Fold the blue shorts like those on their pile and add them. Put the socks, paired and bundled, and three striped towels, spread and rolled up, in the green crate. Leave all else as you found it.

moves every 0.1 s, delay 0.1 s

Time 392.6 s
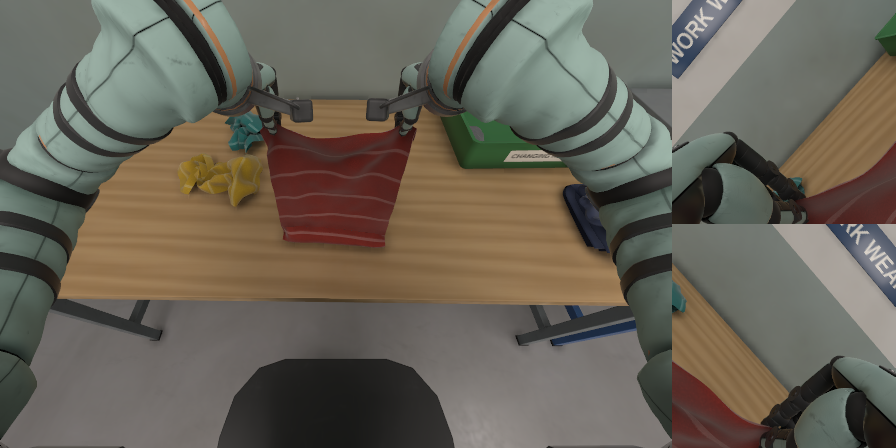C557 R523557332500598521499479598000t512532605i518541605m504540605e590552301 L475557332499598522499522402000t512466605i518457606m502460604e410553302 E500548

R500470473e511443487 L500471472e488441488
R499472471500500500500e506450486 L499472471500500499500e492448485
R499473470501501500500 L499473471501500499500
R500474470501500501500 L500474470e497458482
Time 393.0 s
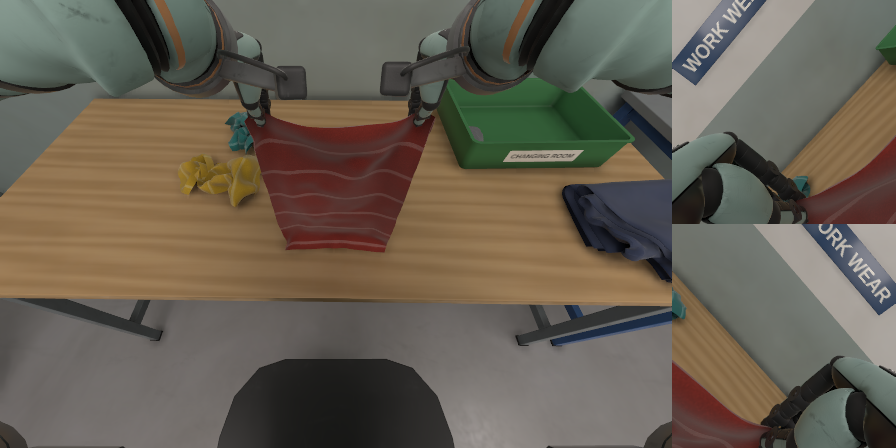C557 R524545321500598522500478598000t512532605i518541605m504540605e595527297 L475545321499598522499522402000t512466605i518457606m502460604e404526298 E500548

R500475469501500501500e503462480 L500476469501500500500e497456478
R500480473501500500500 L501479473e498465480
R500484479 L500484479501500500500
R500491488e502488491 L500491488
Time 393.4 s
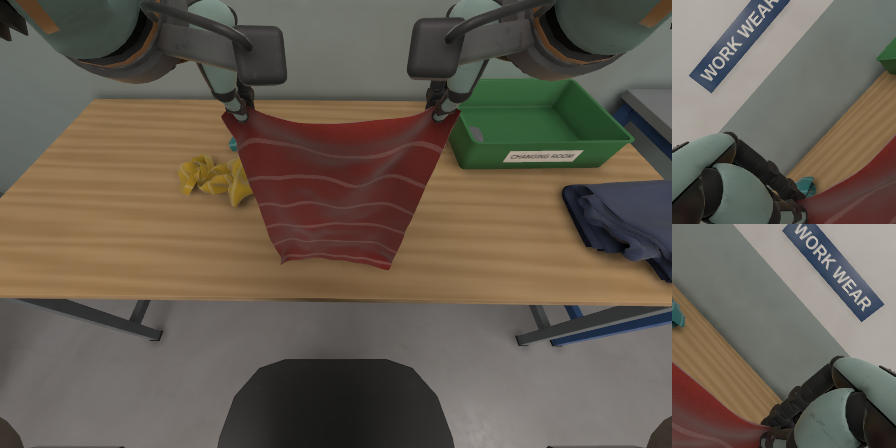C557 R524536309500597524500476597000t512532605i518541605m504540605e596510289 L475536309500597525500525403000t512466605i518457606m502460604e403508289 E500548

R500496496
hold
hold
hold
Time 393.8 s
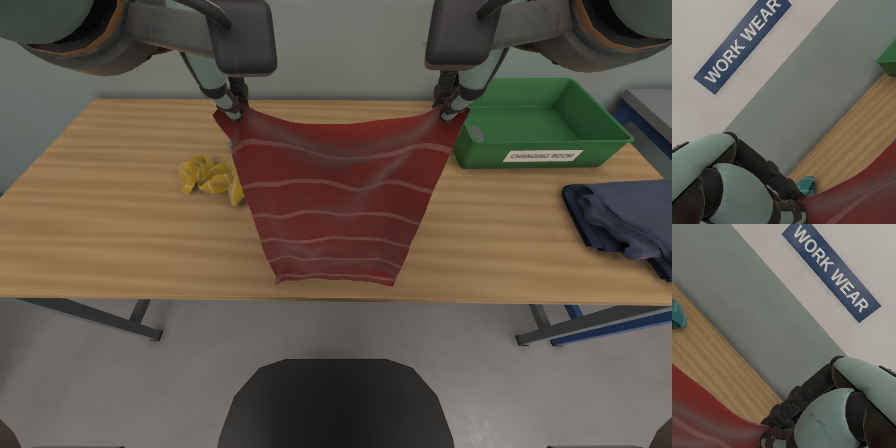C557 R524534306500597524500476597000t512532605i518541605m504540605e597506286 L475534306500597525500525403000t512466605i518457606m502460604e403505287 E500548

hold
hold
hold
hold
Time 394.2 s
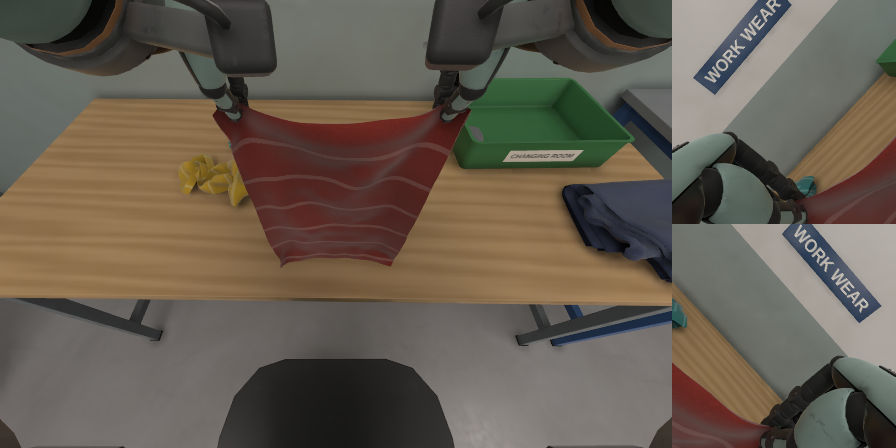C557 R524534306500597524500476597000t512532605i518541605m504540605e597506286 L476533306500597525500525403000t512466605i518457606m502460604e403505287 E500548

hold
hold
hold
hold
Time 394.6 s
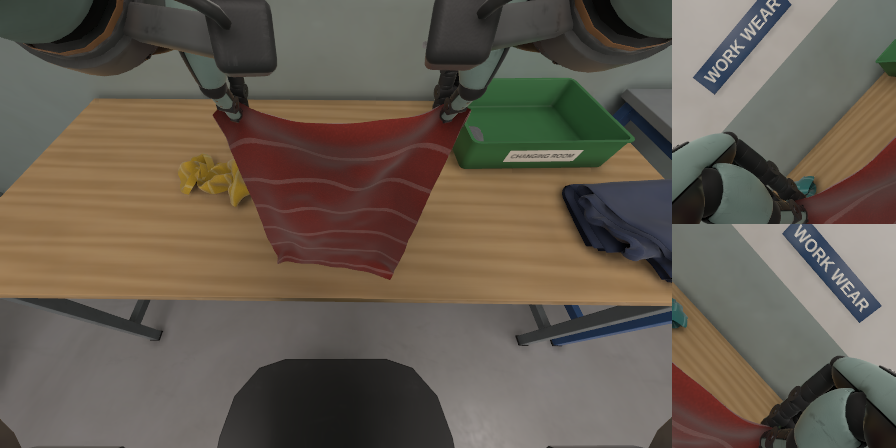C557 R524534306500597524500476597000t512532605i518541605m504540605e597506286 L476534306500597525500525403000t512466605i518457606m502460604e403505287 E500548

hold
hold
hold
hold
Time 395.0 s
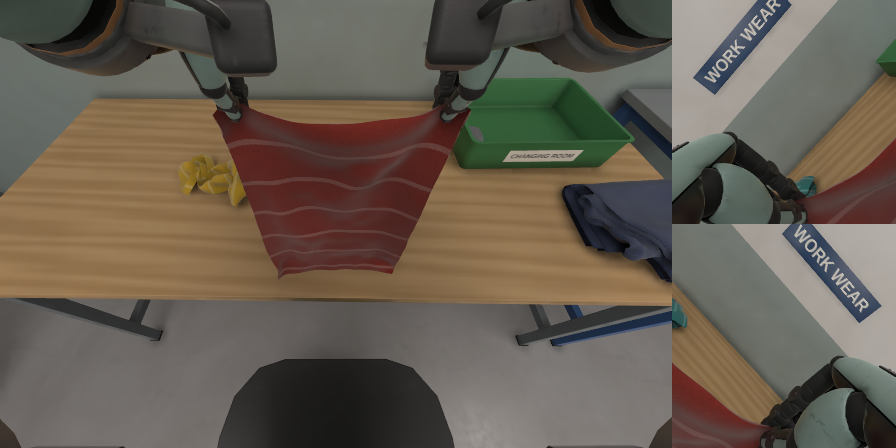C557 R524534306500597524500476597000t512532605i518541605m504540605e597506286 L476534306500597525500525403000t512466605i518457606m502460604e403505287 E500548

hold
hold
hold
hold
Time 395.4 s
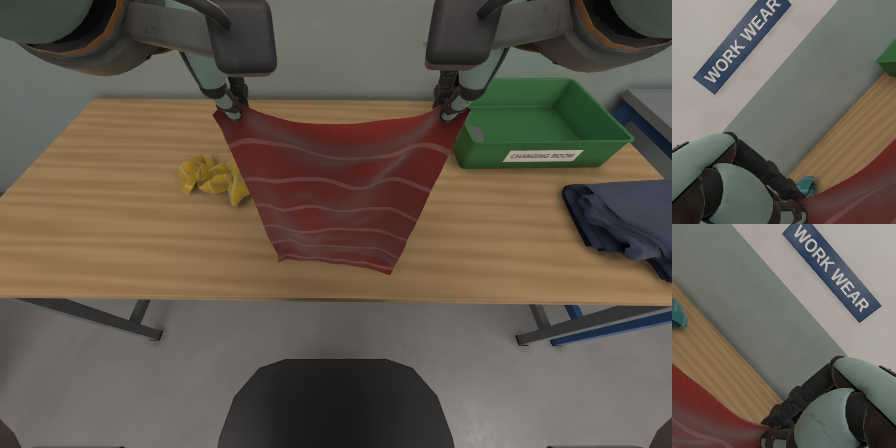C557 R524534306500597524500476597000t512532605i518541605m504540605e597506286 L476534306500597525500525403000t512466605i518457606m502460604e403505287 E500548

hold
hold
hold
hold
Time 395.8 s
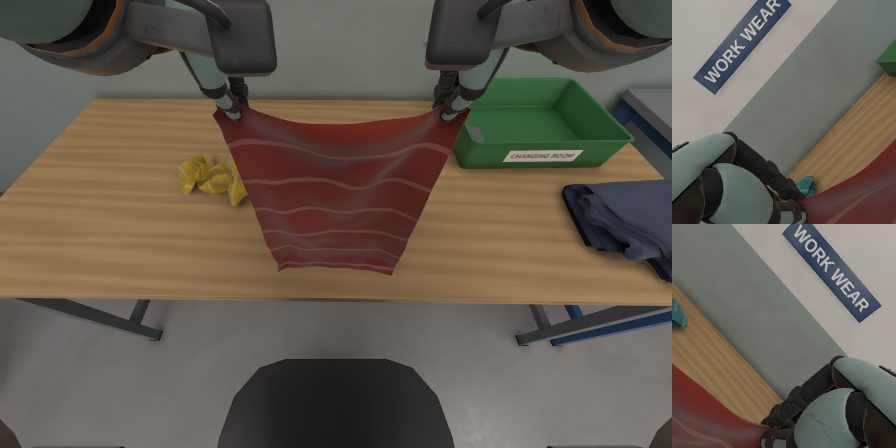C557 R524534306500597524500476597000t512532605i518541605m504540605e597506286 L476534306500597525500525403000t512466605i518457606m502460604e403505287 E500548

hold
hold
hold
hold
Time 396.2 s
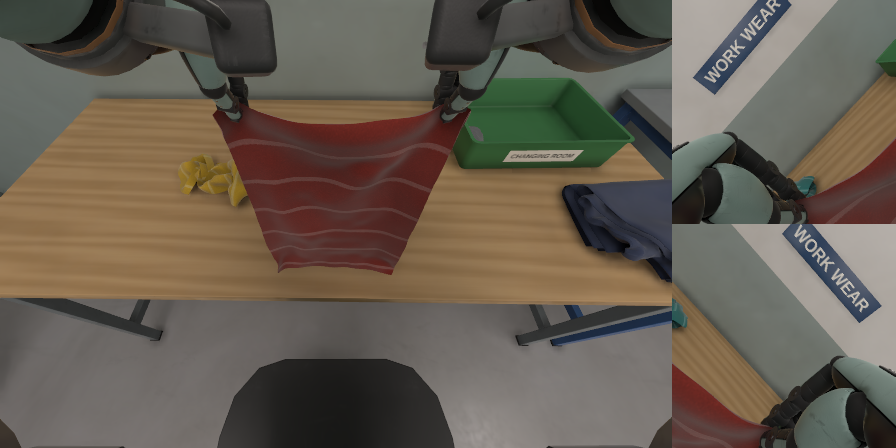C557 R524534306500597524500476597000t512532605i518541605m504540605e597506286 L476534306500597525500525403000t512466605i518457606m502460604e403505287 E500548

hold
hold
hold
hold
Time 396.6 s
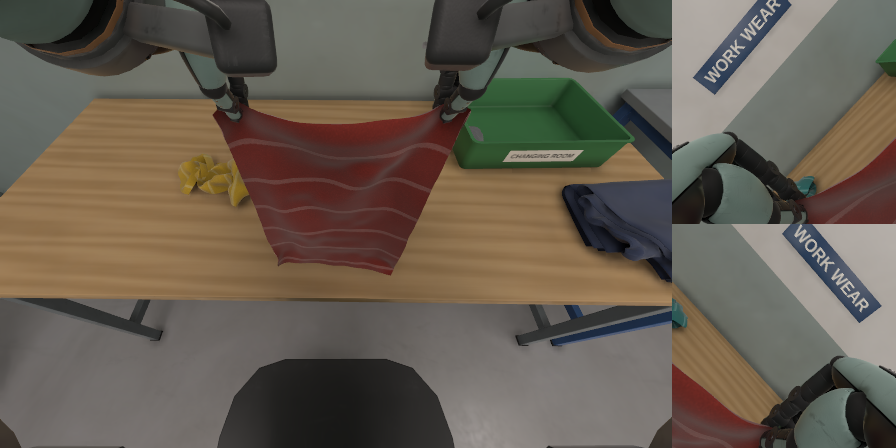C557 R524534306500597524500476597000t512532605i518541605m504540605e597506286 L476534306500597525500525403000t512466605i518457606m502460604e403505287 E500548

hold
hold
hold
hold
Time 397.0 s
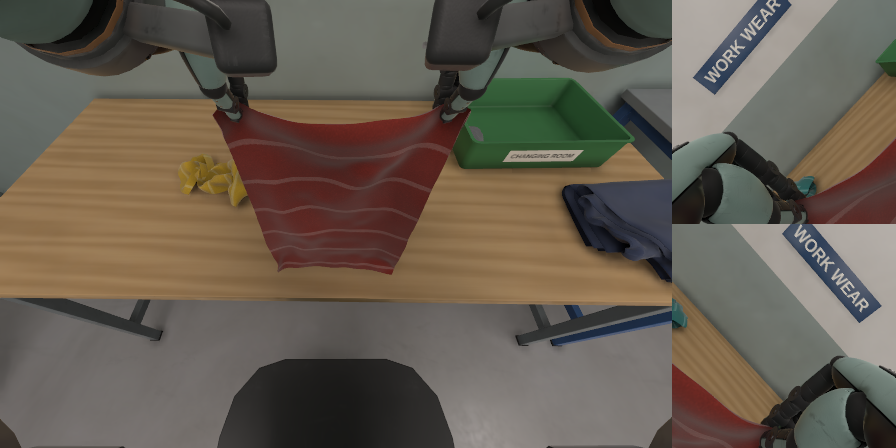C557 R524534306500597524500476597000t512532605i518541605m504540605e597506286 L476534306500597525500525403000t512466605i518457606m502460604e403505287 E500548

hold
hold
hold
hold
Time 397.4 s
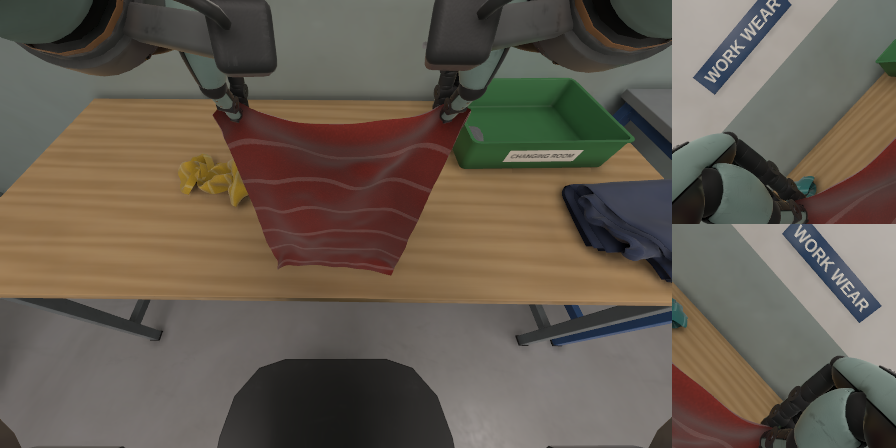C557 R524534306500597524500476597000t512532605i518541605m504540605e597506286 L476534306500597525500525403000t512466605i518457606m502460604e403505287 E500548

R500504501 L499504501
R500510503 L498510503
R501515506501500500500 L497515506499500500500
R501518508 L497519509
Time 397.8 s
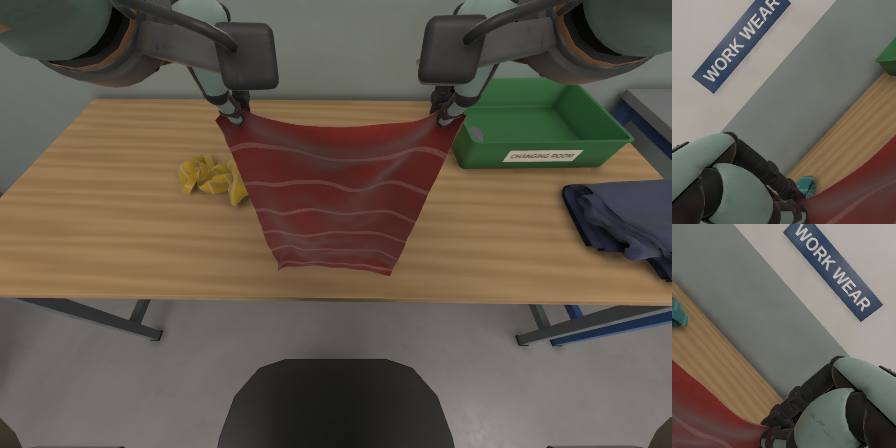C557 R524536307500597524500476597000t512532605i518541605m504540605e597508287 L475536307500597525500525403000t512466605i518457606m502460604e402507288 E500548

R501519510 L498520511
R501519511501500500500 L499519511501500500500e498524512
R501519512 L500519512
R500518513502500500500e501527512 L500518514502501500500
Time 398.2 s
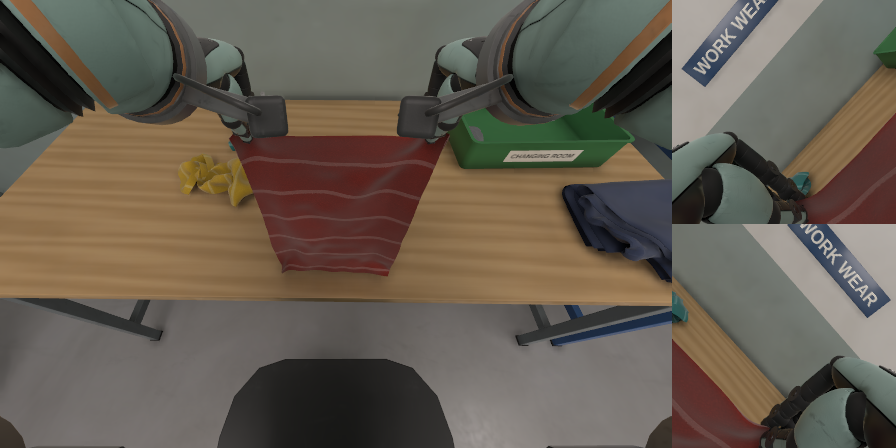C557 R524544311500597524500476597000t512532605i518541605m504540605e598515291 L474544311500597524500524403000t512466605i518457606m502460604e401515292 E500548

R500517515502499500500 L500517515
R500516516 L500516515502501500500
R500515516502500500500 L500515516
R500515516502500500500 L500515516502500499500
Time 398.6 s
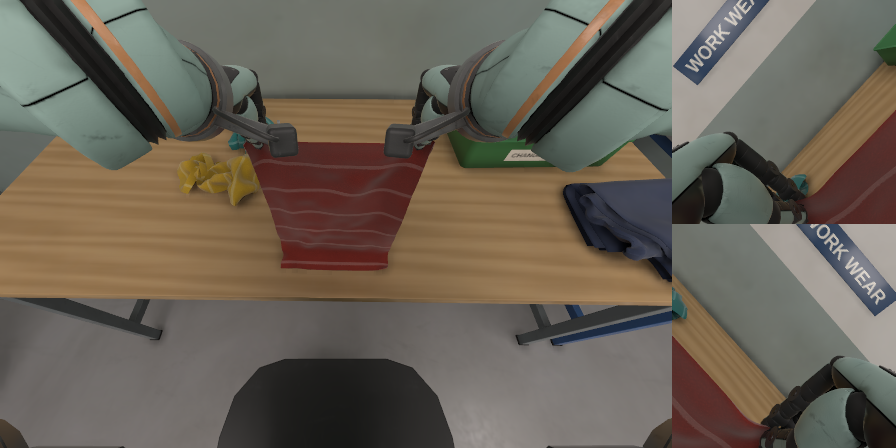C557 R524553319500597526499474596000t512532605i518541605m504540605e598526294 L474553319500597526498526403000t512466605i518457606m502460604e401526295 E500548

R500515516502499500500 L500515516e499532506
R500515517 L500515517502501500500
R500514517502499500500e500531503 L500515517
R500514517e500530502 L500515516
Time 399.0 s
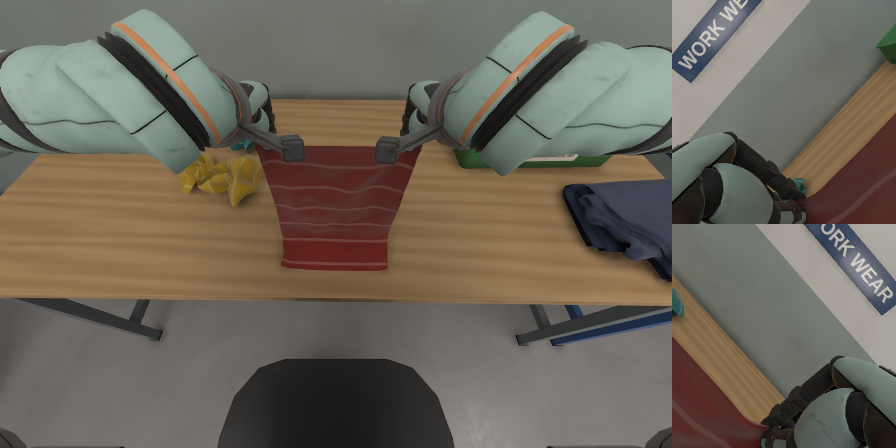C557 R524560327500596528498472596000t512532605i518541605m504540605e598538297 L474560327501596528498528404000t512466605i518457606m502460604e400539298 E500548

R500515517502500500500e500529501 L500515516502501500500
R500515517 L500515516
R500515516502499500500 L500515516502500500500
R500515515 L500515516502500500500
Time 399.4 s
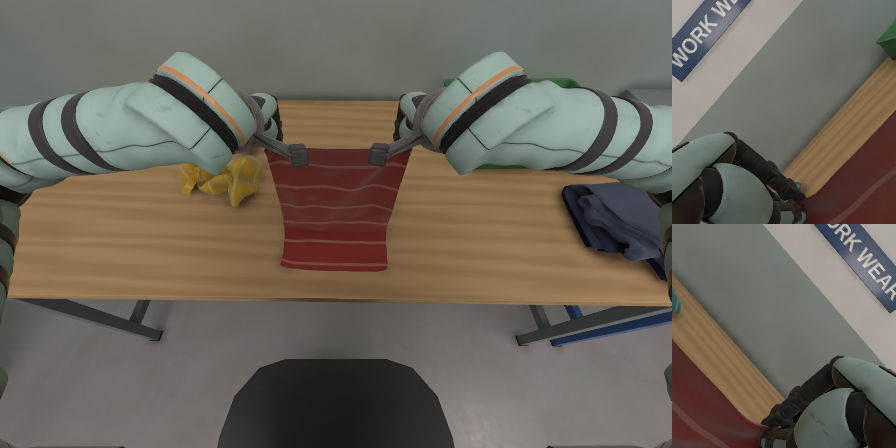C557 R524568335500595530498470595000t512532605i518541605m504540605e598550298 L474568335501596529497529404000t512466605i518457606m502460604e400550298 E500548

R500516516 L500516516502501500500
R500516516502500500500 L500516516
R500515516 L500515516502500500500
R500515516502499501500 L500515515502500499500
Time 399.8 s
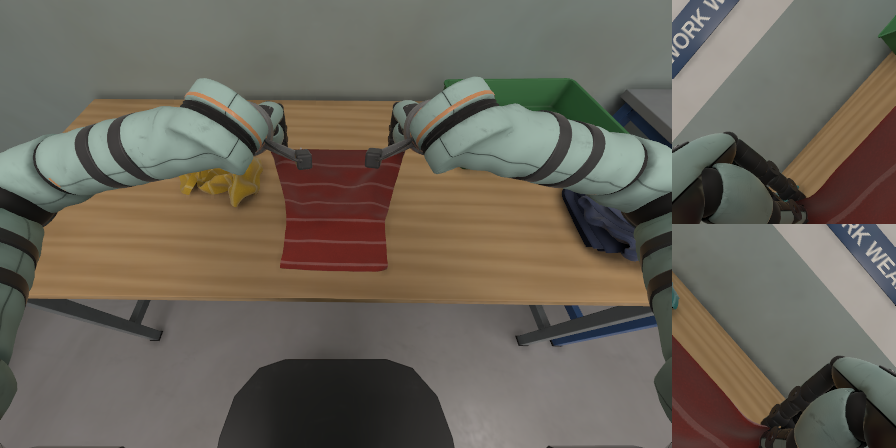C557 R524576343500595532497468595000t512532605i518541605m504540605e598558297 L474576343501595531496531405000t512466605i518457606m502460604e401558298 E500548

R500516515 L500516515
R501516515502500500500 L500516516502501500500
R500515516 L500516516
R500515516 L500515516
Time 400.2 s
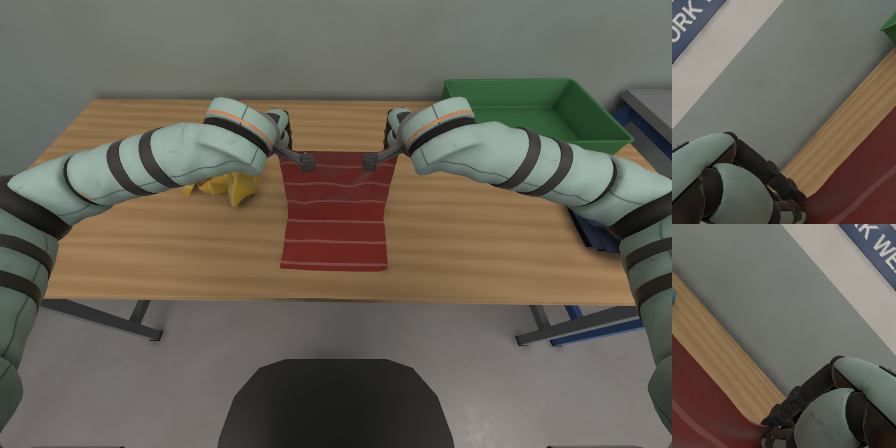C557 R525583351499594533496467594000t512532605i518541605m504540605e597564296 L474583351501594533496533406000t512466605i518457606m502460604e401564297 E500548

R500515516502499500500 L500515516501500499500
R500515516 L500516515502500500500
R500516516 L500516515502500500500
R500516516501500501500 L500515516
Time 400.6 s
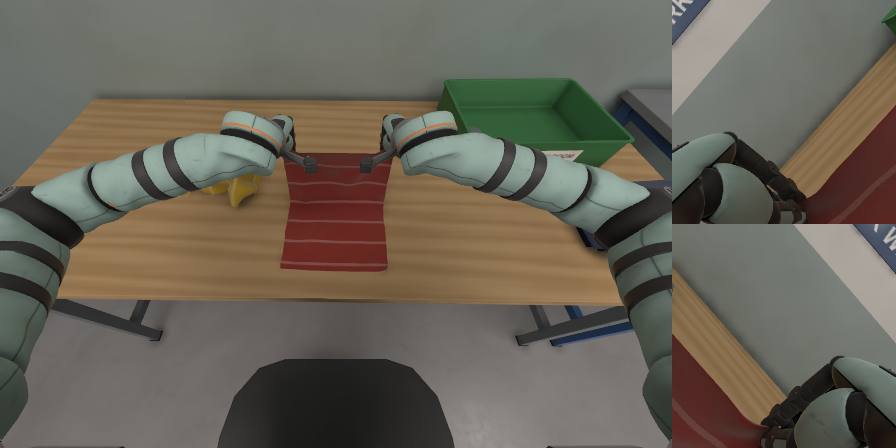C557 R525591359499594535496465594000t512532605i518541605m504540605e596568295 L474591358501594534496534406000t512466605i518457606m502460604e403568296 E500548

R500515516502500501500 L499515516502501499500
R500515516 L500515516
R501515516502500500500 L500515516
R500515516 L500515516501500500500
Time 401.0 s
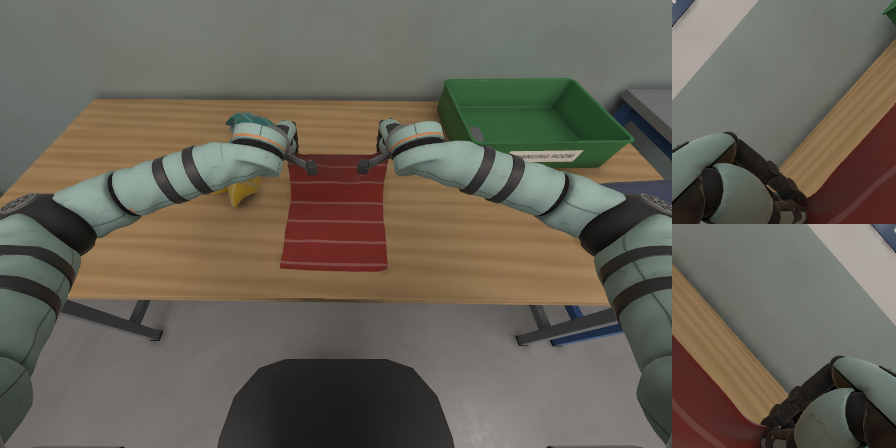C557 R525599366499593536496464593000t512532605i518540605m504540605e594571296 L474599366502593536495536407000t512466605i518457606m502460604e405572296 E500548

R500515516 L500515516502500500500
R501515516502499500500 L500515516
R500515516 L500515516502500500500
R500514516502500501500e491503504 L500515516502500500500
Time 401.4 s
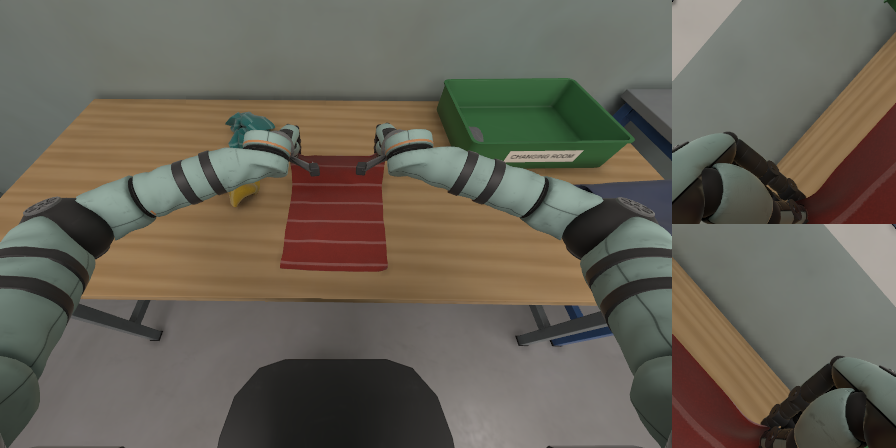C557 R525606374499593538495462592000t512532605i518541605m504540605e590574296 L474607374502593537495537407000t512466605i518457606m502460604e408574297 E500548

R500514516502500501500e490503504 L499515516502500499500
R500514516502500500500e489504504 L499515516502500499500
R500515516502500500500e487504504 L500514516502500500500
R500515516502500501500 L500514516502500500500
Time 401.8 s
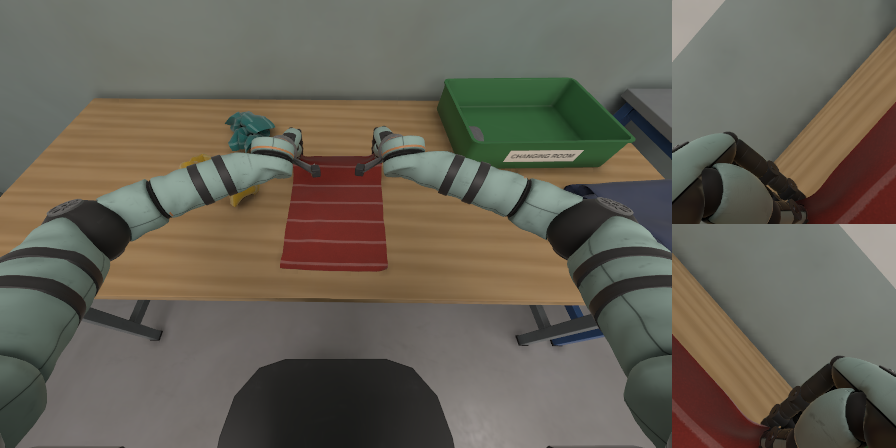C557 R525614382499592540495460592000t512532605i518541605m504540605e586576297 L474614381502592539495539408000t512466605i518457606m502460604e412577297 E500548

R501514516502500501500 L500514516502500499500
R501515516502500500500 L500515516502500499500e516502504
R500515516502500500500 L500515516502500500500e518501505
R500514516 L499514515502500500500e519502504
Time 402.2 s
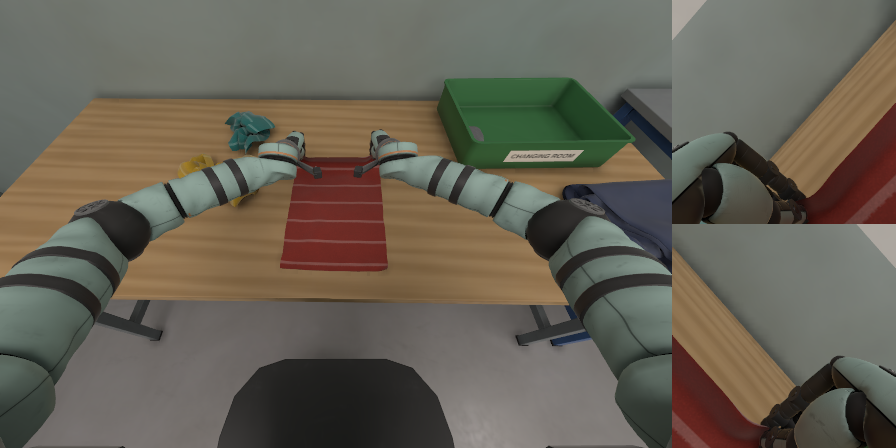C557 R525621389498591542495458591000t512532605i518540605m504540605e580578299 L474622389502591541495541409000t512466605i518457606m502460604e418579299 E500548

R501510512502501500500 L500510512502500499500e516503503
R500505508 L500505508
R500502503 L500502503501500500500
hold
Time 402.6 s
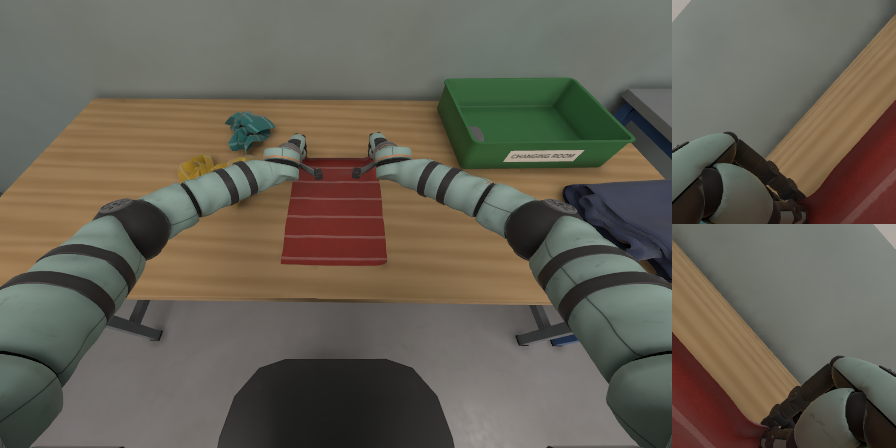C557 R525627395499590544495456590000t512532605i518540605m504540605e574580300 L474628395503590543495543410000t512466605i518457606m502460604e424580300 E500548

hold
hold
R500498501t503525488i497485492m501494496 L499497501t503474488i498517492m502504497
R500498502t502509495i499499498m500506499 L499497503t501491495i499502498m501494500
R500497502500499501500t501490499i500517501m499519501 L500497503t500511499i500485500m500484501
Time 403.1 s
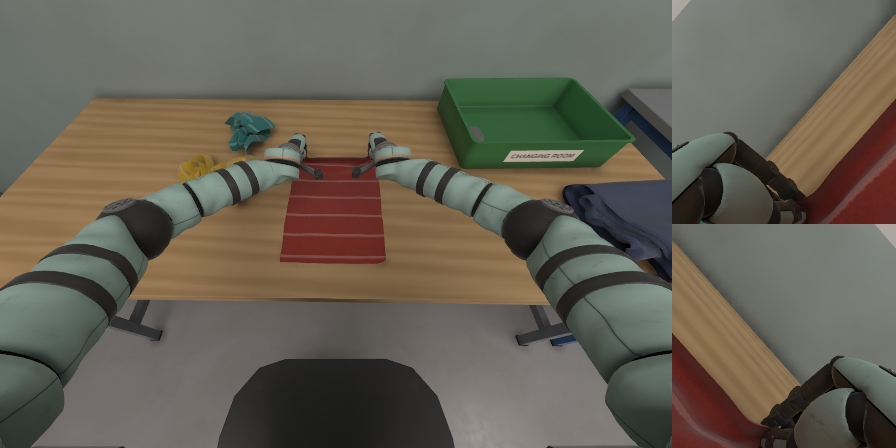C557 R525627396499590544496456590000t512532605i518540605m504540605e573580300 L474628395502590544495544410000t512466605i518457606m502460604e425580300 E500548

R500497502t500483500i500522500m499523501 L500497503t500519500i500481501m500478501
R500497502t501480500i499523499m499519500 L500497503t501522500i500479499m501480501
R500498502t500487501i499512500 L500497502t500514500i500489499m501489500
R500498502t500495500i499504500m500503499 L500496502t500505500
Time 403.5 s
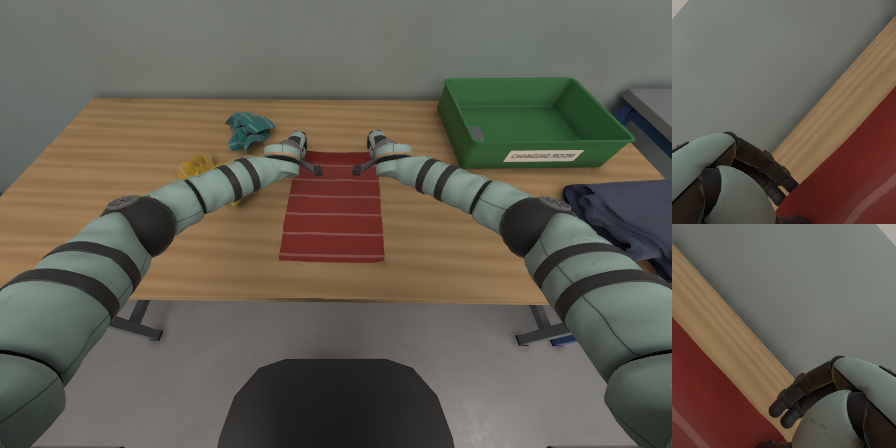C557 R525627397497590544495456590029t513519604i518560605m504561606e572579300 L474627397502590543495544410028t513480605i518440606m503440605e426579301 E500548

R499497502 L500496502
R499497502t500501500i500499500 L500497502501499500500i500501500
R500497502 L500497502
L500497501
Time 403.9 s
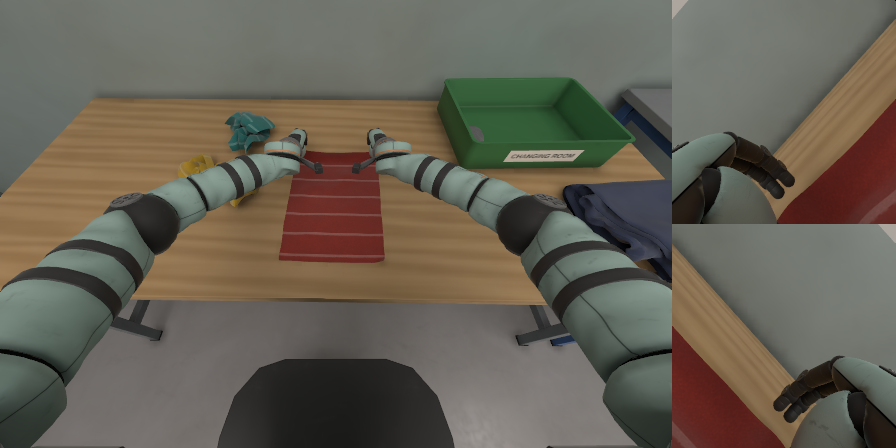C557 R524627399497590544495456590037t513514604i517564605m504564605e571578301 L474627399502590544495544410037t513486605i518436605m503436605e428578301 E500548

hold
hold
hold
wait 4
R502491497499500500500 L499491497498500500500
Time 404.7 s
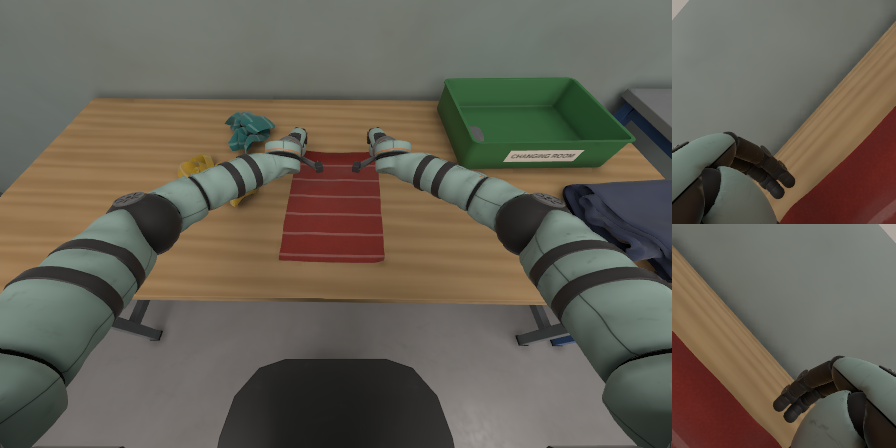C557 R524627399497590544495456590037t513515604i518564605m504564605e570578301 L474626400502590544496544410037t513486605i518437605m503436605e429578301 E500548

R503482495497500500500 L497483495497501500500
R505476491495500500500 L495477491495501500500
R507474486494500500500e519482502 L493474485493501500500e480482502
R509475480493499499500 L491475480493502500500e476482500
